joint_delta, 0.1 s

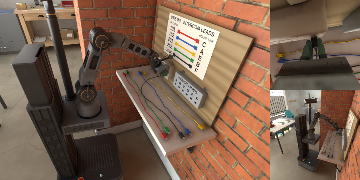R joints -8 14 106 -2 25 3, 585 72 113, 58 7 -81, 12 -99 0, 18. Torso joints 399. Base. Camera 116 -806 679, 24 77 -59, 96 -26 5

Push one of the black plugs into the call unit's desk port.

R500498502500501500514 B500500500
